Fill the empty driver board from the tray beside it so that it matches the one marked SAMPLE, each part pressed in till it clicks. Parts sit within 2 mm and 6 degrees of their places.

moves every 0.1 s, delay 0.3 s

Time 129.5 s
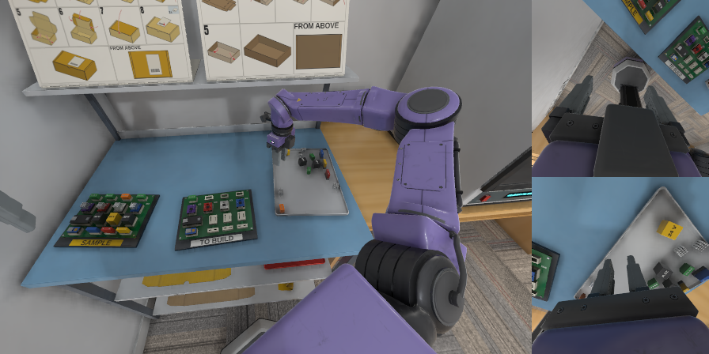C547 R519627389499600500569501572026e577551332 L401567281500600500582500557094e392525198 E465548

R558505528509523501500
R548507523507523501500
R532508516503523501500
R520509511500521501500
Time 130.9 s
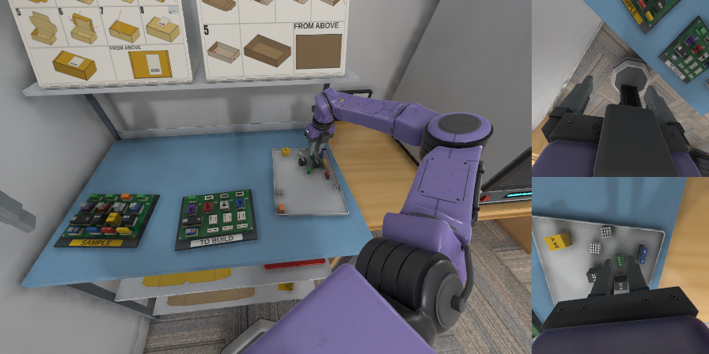C547 R549631403499600509596498529026e590559327 L401567281500600500582500557094e392525198 E465548

R499517499
R499514500497500500500
R500509500
R500505500
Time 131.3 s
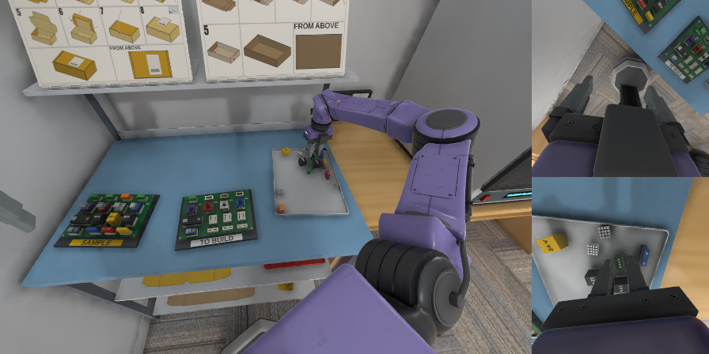C547 R549635403500600501596499528026e585558330 L401567281500600500582500557094e392525198 E465548

hold
hold
R500500500500500500474
hold
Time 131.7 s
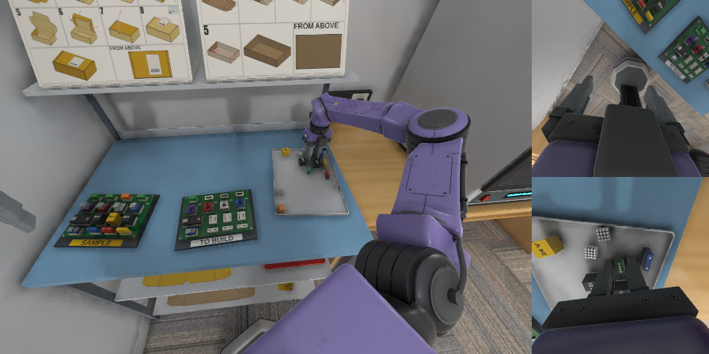C547 R548638403500600500596500529026e584559331 L401566281500600500582500557094e392525198 E465548

hold
hold
R500499499500499500500
R500493499500497500500
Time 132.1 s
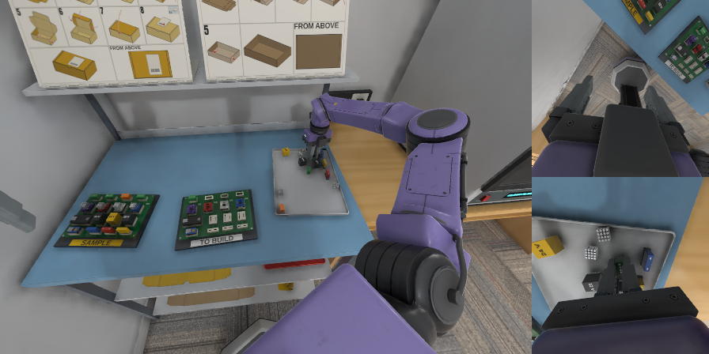C547 R548638403500600500596500529013e584559331 L401567281500600500582500557094e392525198 E465548

R499487499500494500500
R495482497503491500500
R490480495505490500500
R487480493507489500500
R483481491507488500500
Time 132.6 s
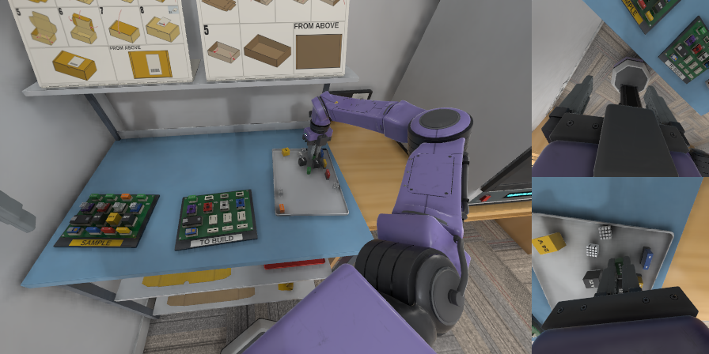C547 R548635403500600501594500533013e585558330 L401567281500600500582500557094e392525198 E465548

R471483484502485500500
R457487476497482499500
R446491471494479498500
R440496467493478498500
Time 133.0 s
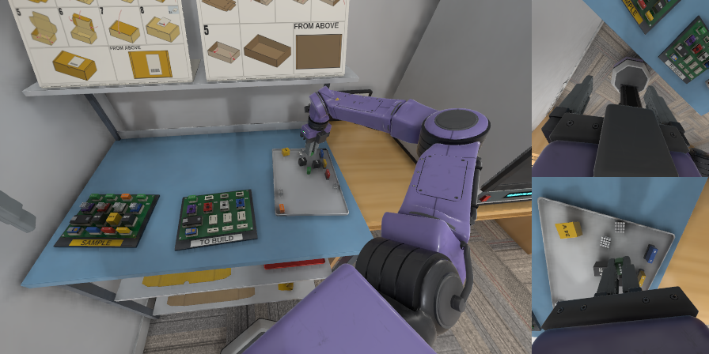C547 R543629400499600508589497545013e589557327 L401566281500600500582500557094e392525198 E465548

R439498467495478499500
R439499466497478500500
R439500466498477501500
R439500466499477501500
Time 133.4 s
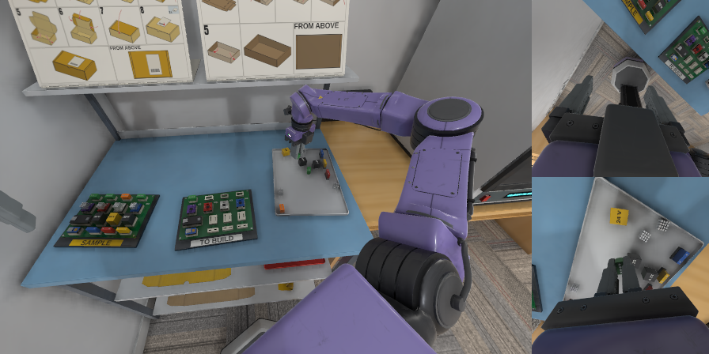C547 R525626391501600501576498565013e581551331 L401567281500600500582500557094e392525198 E465548

R439500466500477501500
R439500466500477501500
R439500466500478501500
R439500467500478501500
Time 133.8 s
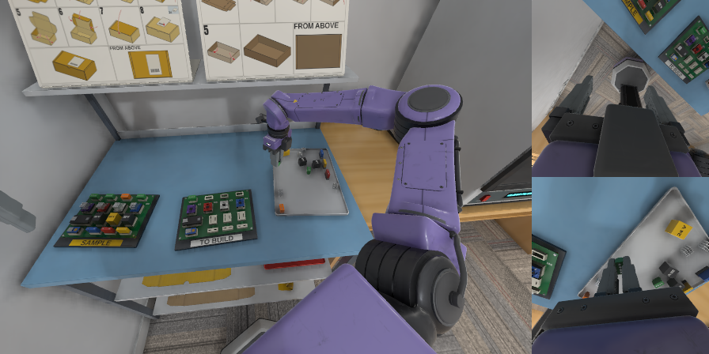C547 R506626380501600500557499582013e571548334 L401566281500600500582500557094e392525198 E465548

R438500467500478500500
R438499467500477500500
R438500466500477500500
R439500466500477501500
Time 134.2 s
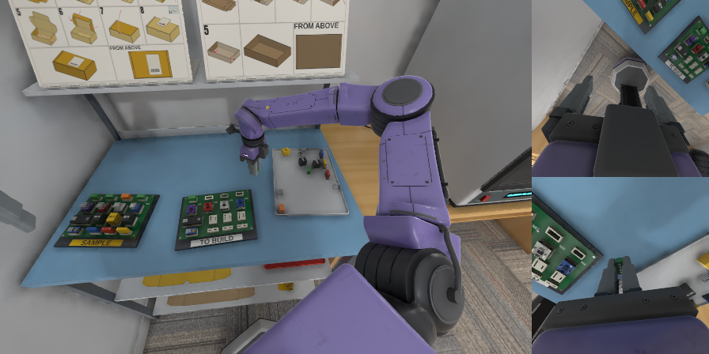C547 R486626370501600500535499594013e558546336 L401566281500600500582500557094e392525198 E465548

R439502467500477501500
R441505468499478501500
R451511473499478501500
R463515480500480501500
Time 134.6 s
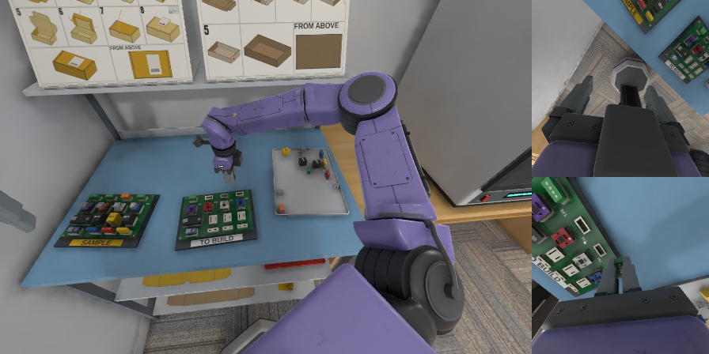C547 R467626359501600501511499599013e543545337 L401567281500600500582500557094e392525198 E465548

R479515489500486501500
R490511495500492501500
hold
hold
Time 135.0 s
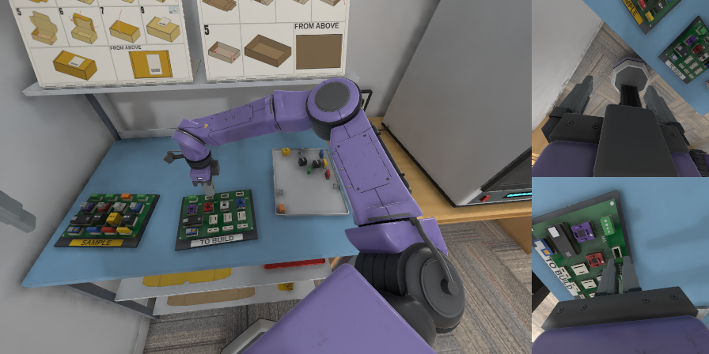C547 R453630352501600500488500599013e531548336 L401567281500600500582500557094e392525198 E465548

hold
hold
hold
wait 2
R500501500
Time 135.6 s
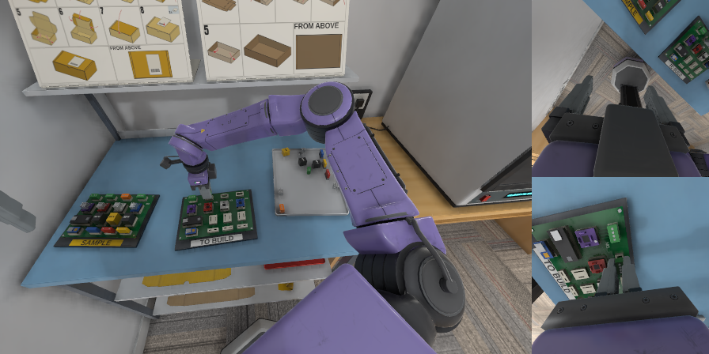C547 R452632352500600500485500599013e530549336 L401567281500600500582500557094e392525198 E465548

R500503500
R500505500
R500507500
R500512500501500500500
R500516500
R500515500
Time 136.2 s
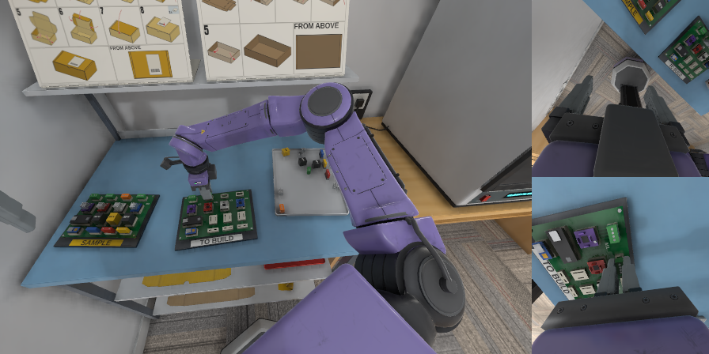C547 R452633352500600500486500599013e529549336 L401567281500600500582500557094e392525198 E465548

R500510500
R500504500
R500499500
R500497500
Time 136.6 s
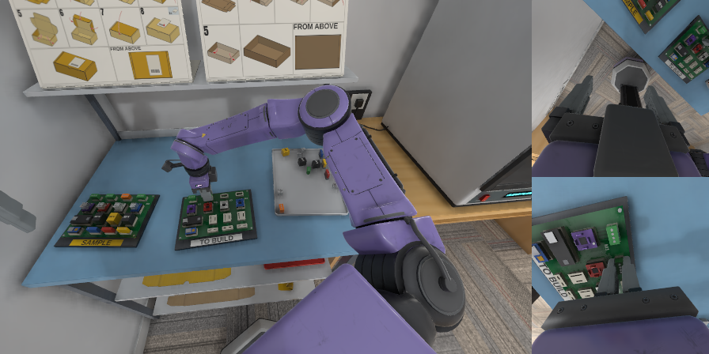C547 R451635352499600501486499599013e528551337 L400566281500600500582500557094e391525199 E465548

hold
hold
hold
R500497500500500499510
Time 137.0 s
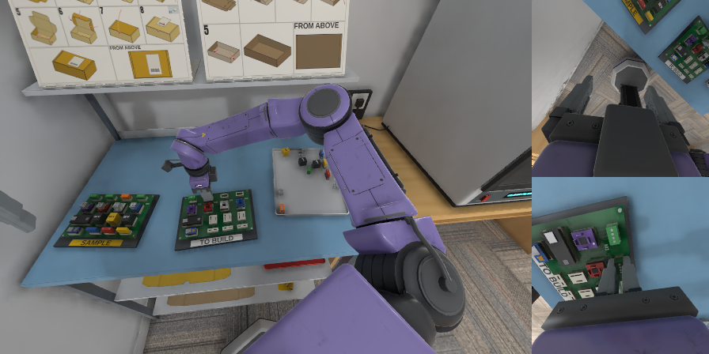C547 R452635351500600500486500599013e530550336 L401566281500600500582500557094e392525198 E465548

R500497500500500499509
hold
hold
R500497500
R500491500
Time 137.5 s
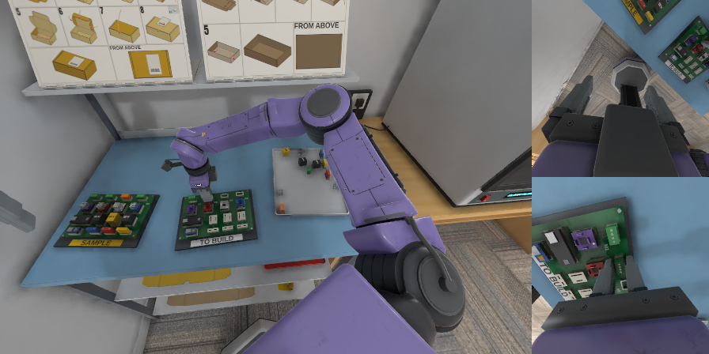C547 R452634352500600500486500599022e529550336 L401566281500600500582500557094e392525198 E465548

R506484499
R515481497e517485498
R530484495500500500514e530484500
R543491494e542485501
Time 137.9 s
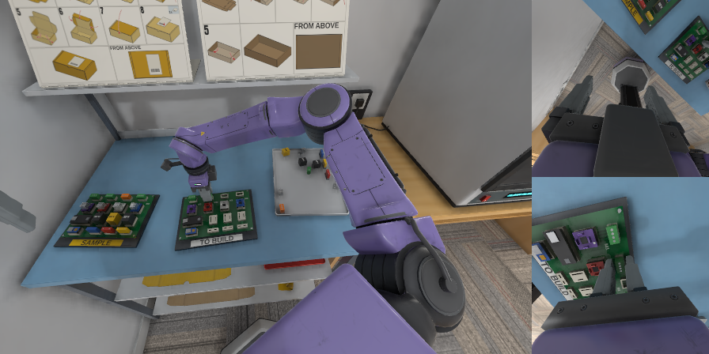C547 R452633351500600500486500599022e530549336 L401567281500600500582500557094e392525198 E465548

R553496491
R559500490
R560501490
R561501489500501500500
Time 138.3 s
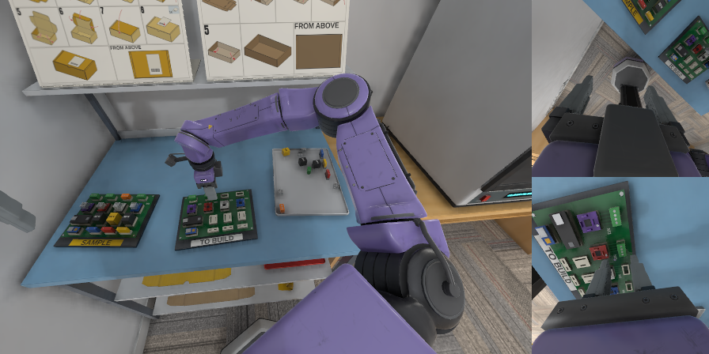C547 R461628350500600501486499599036e541544336 L401566281500600500582500557094e392525198 E465548

R561501489
R562501490
R562502490499501499500
R561502490
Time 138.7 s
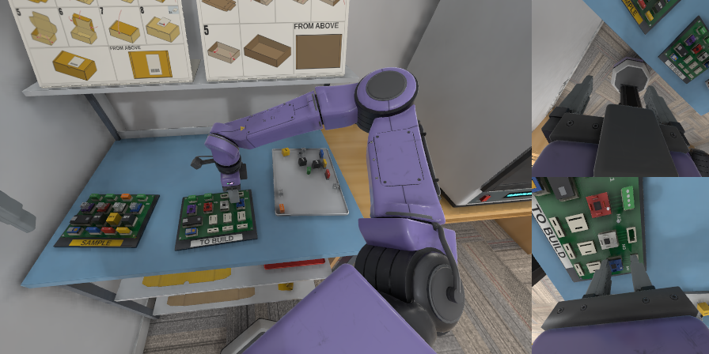C547 R480628347500600501486499599036e561543335 L401567281500600500582500557094e392525198 E465548

R557503490
R552504490500501499500
R541506492
R528507494
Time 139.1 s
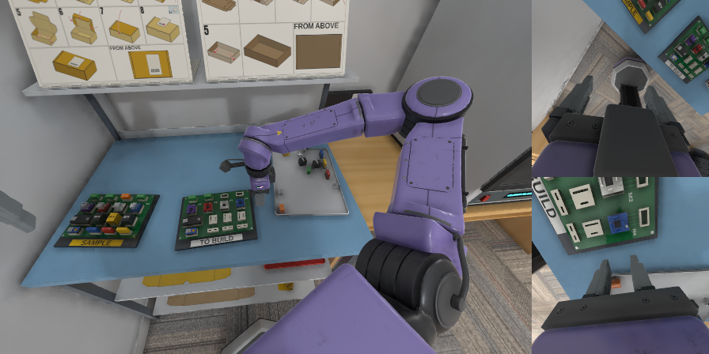C547 R500628344499600501487499599036e581547329 L401567281500600500582500557094e392525198 E465548

R516506497
R507504498
hold
hold
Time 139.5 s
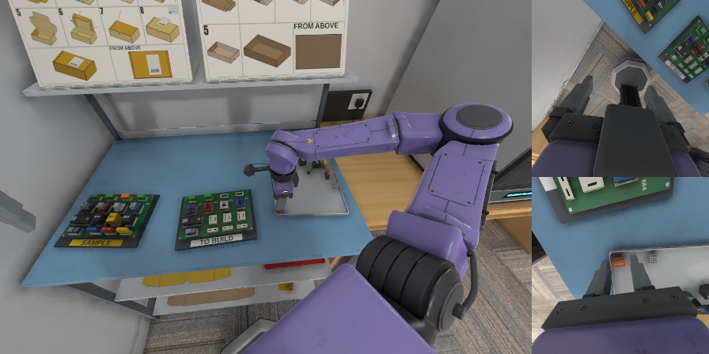C547 R512630341499600501488499599036e592555324 L400566281500600500582500557094e392525198 E465548

hold
hold
hold
hold
R500506500
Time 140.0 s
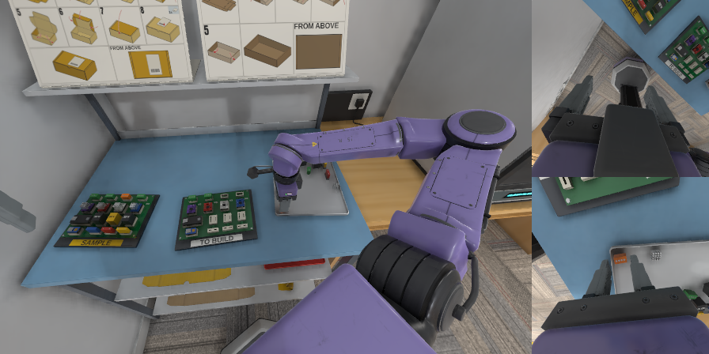C547 R513631341500600501488499599036e593555324 L401567281500600500582500557094e392525198 E465548

R501511500499500500500
R501516500
R501517500
R500514500
R500509500
R500505500
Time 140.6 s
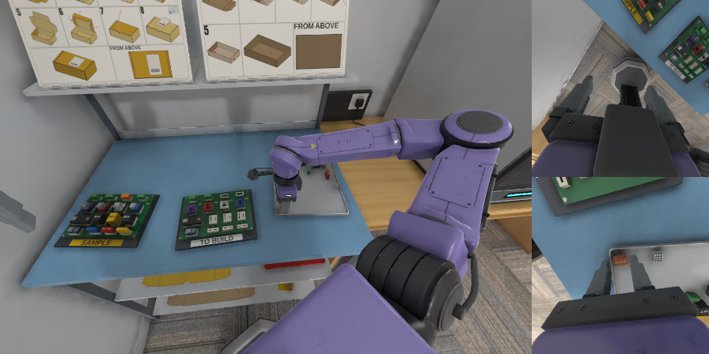C547 R514634341500600500488500599036e592556324 L401567281500600500582500557094e392525198 E465548

hold
R500501500
R500500500500500500464
hold
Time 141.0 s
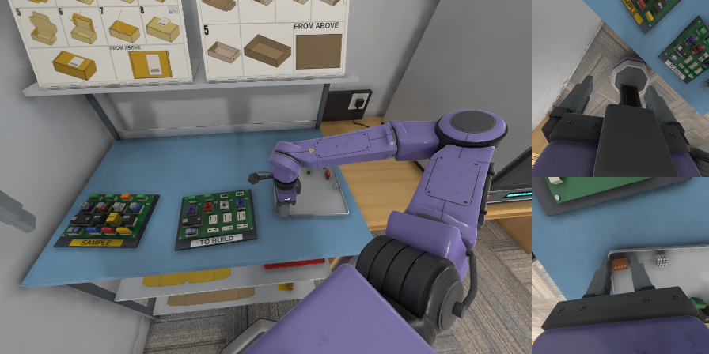C547 R514637341500600500488500599036e592556325 L401567281500600500582500557094e392525198 E465548

hold
hold
R500499500500501500500
R500493500500504500500
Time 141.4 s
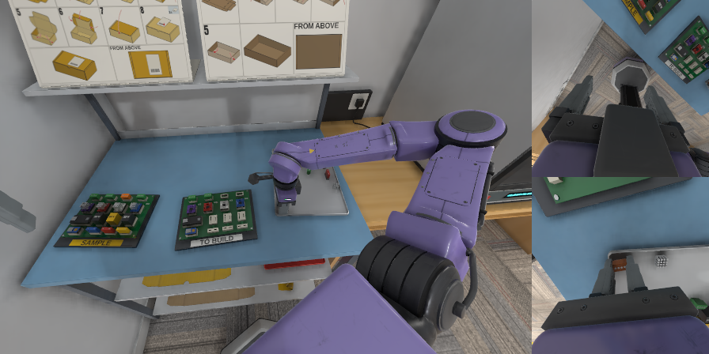C547 R514638341500600500488500599023e592556325 L401567281500600500582500557094e392525198 E465548

R499486501500507500500
R495479501500513500500
R490476502500519500500
R483478504500523500500
R478482506500524500500
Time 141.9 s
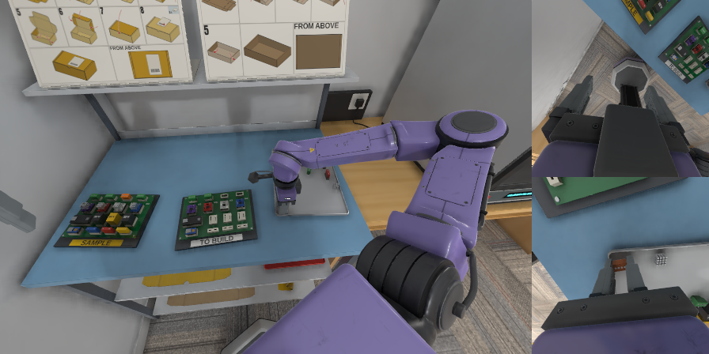C547 R513635341500600500492500600023e592556324 L401567281500600500582500557094e392525198 E465548

R474487507500524500500
R472490507500524500500
R470494507500524501500
R469496507500524501500
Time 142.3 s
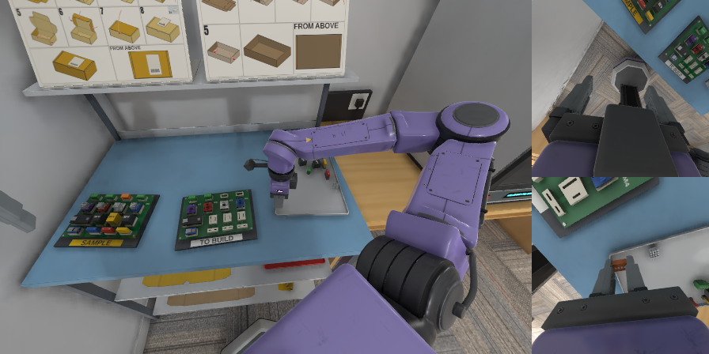C547 R508628342500600500517500599023e586550327 L401567281500600500582500557094e392525198 E465548

R469498507500524501500
R469499507500525501500
R470499507500525501500
R469500507500525501500
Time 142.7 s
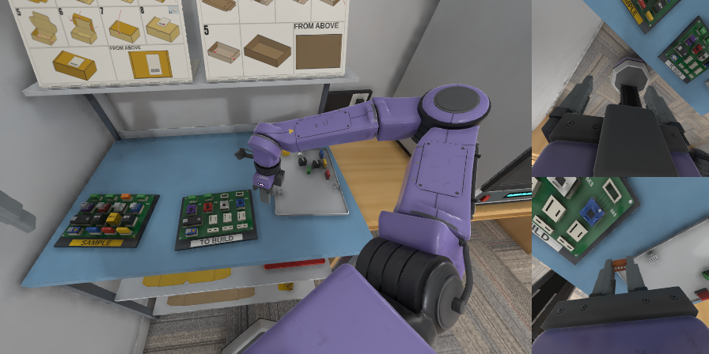C547 R499626345500600500542500591023e576546331 L401567281500600500582500557094e392525198 E465548

R469500508501524500500
R469500508500524500500
R469500508501524500500
R470500507500524501500
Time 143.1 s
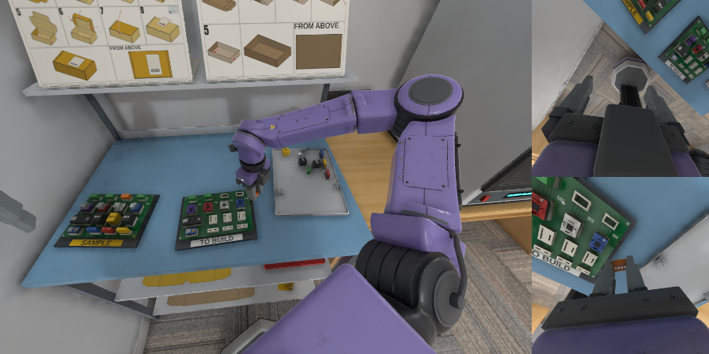C547 R489626347500600500565500576023e566544334 L401567281500600500582500557094e392525198 E465548

R470500507501524501500
R470501507500524501500
R470503507500525500500
R470505508500524500500
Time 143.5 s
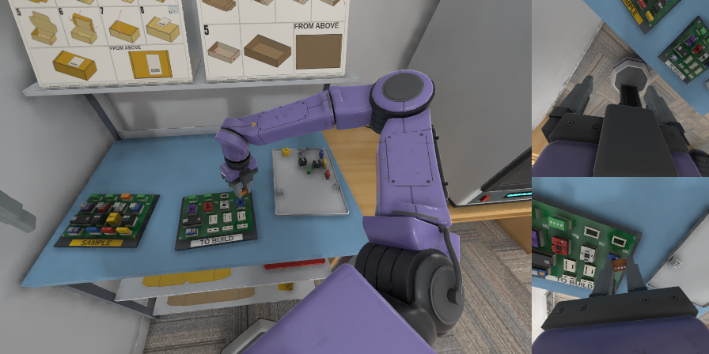C547 R480626350500600500583500556023e556544336 L401567281500600500582500557094e392525198 E465548

R473510507500524500500
R477514506500522500500
R485514504501516501500
R493511502
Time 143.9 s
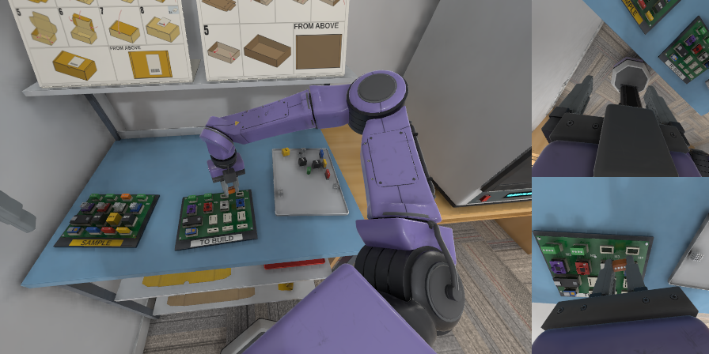C547 R470627352500600500595500531023e546545337 L401567281500600500582500557094e392525198 E465548

hold
hold
hold
R500500500
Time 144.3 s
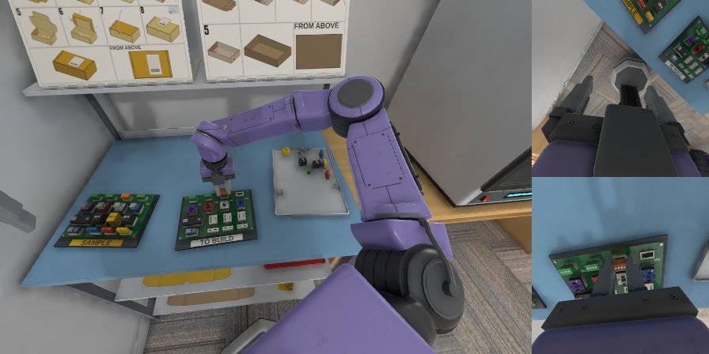C547 R465631353500600500599500514023e542547338 L401567281500600500582500557094e392525198 E465548

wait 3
R500501499499499499500
R500503499
R499505499
R499507499
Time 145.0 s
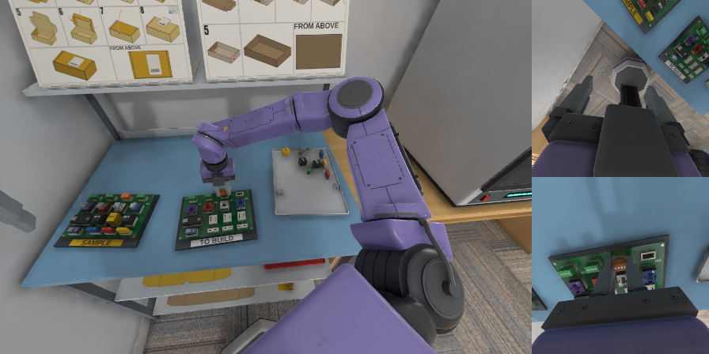C547 R465632354500600500599500514023e542547338 L401567281500600500582500557094e392525198 E465548

R500512499
R500517499
R500516500
R500511500
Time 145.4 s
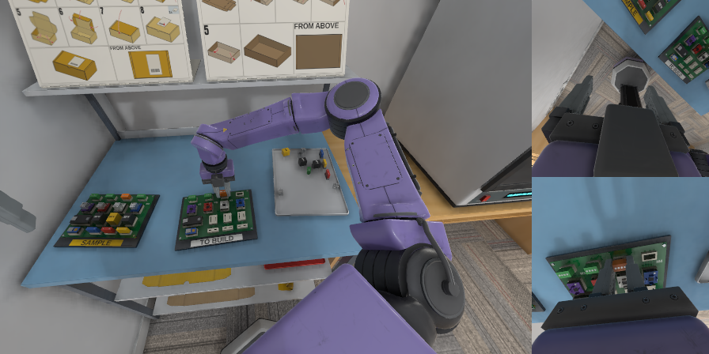C547 R465634353501600500599499515023e541548338 L401567281500600500582500557094e392525198 E465548

R500504500
R500499500
R500497500
hold
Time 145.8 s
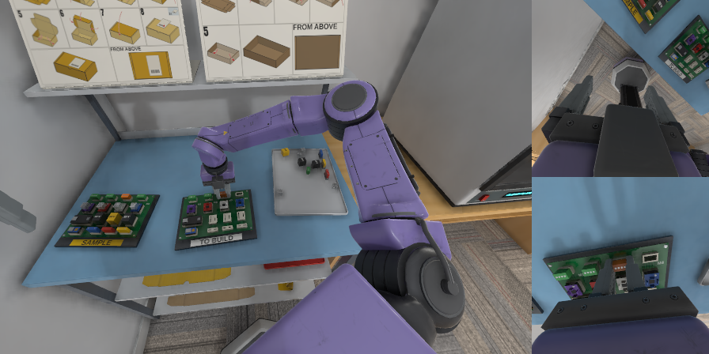C547 R465635354500600500599500515023e541549339 L400567281500600500582500557094e391525199 E465548

hold
hold
hold
R500497500500500500510
R500497500500500500509
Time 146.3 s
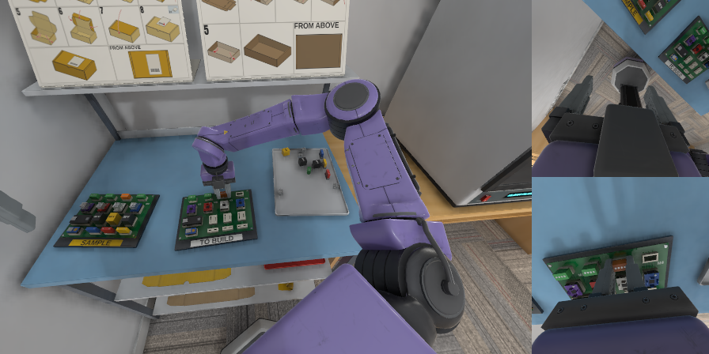C547 R465635353500600500599500515023e542549338 L401566281500600500582500557094e392525198 E465548

hold
hold
R500497500
R500491500
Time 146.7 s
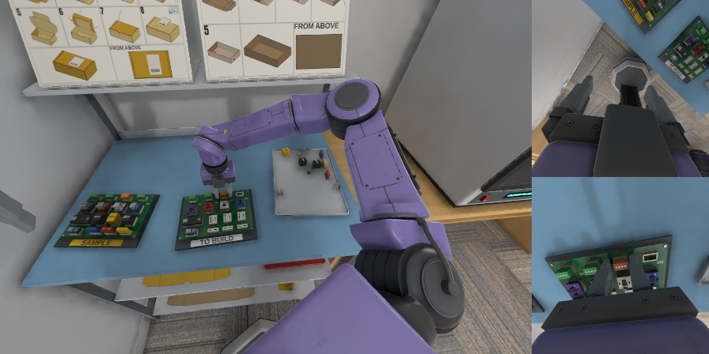C547 R465634353500600500599500515032e542548338 L401567281500600500582500557094e392525198 E465548

R502481501
R506472502500501500500
R518473507500502500494
R535481514500504500500
R550492520500505499500
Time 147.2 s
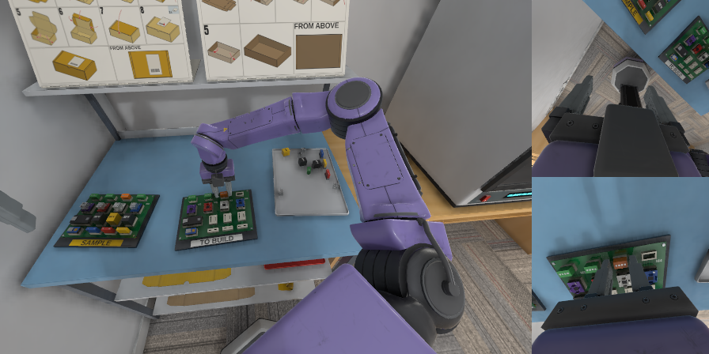C547 R465631353500600500599500515032e543546337 L401567281500600500582500557094e392525198 E465548

R558498523500506499500
R561500523500506499500
R561501523500506500500
R561500523500506500500
